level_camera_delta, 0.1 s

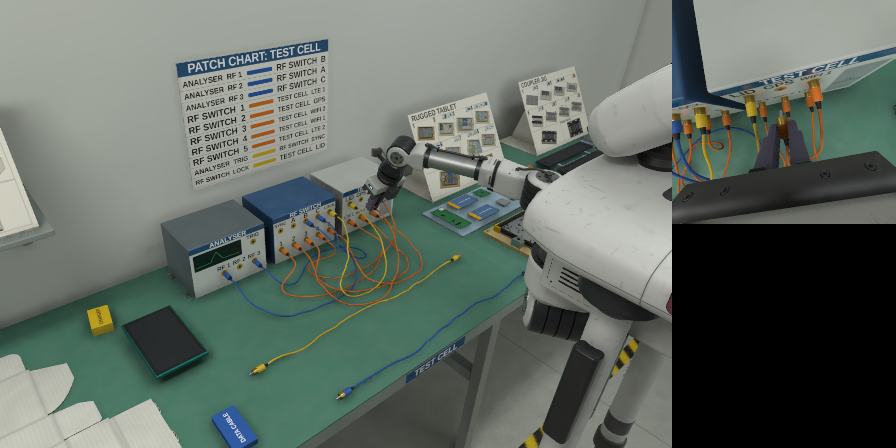R 122 752 1329, -27 91 33, 78 0 63, 13. Base. Camera 1666, 1 52 85, 100 -2 0

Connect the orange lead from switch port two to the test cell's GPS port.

R499501502500500500487 B500500500
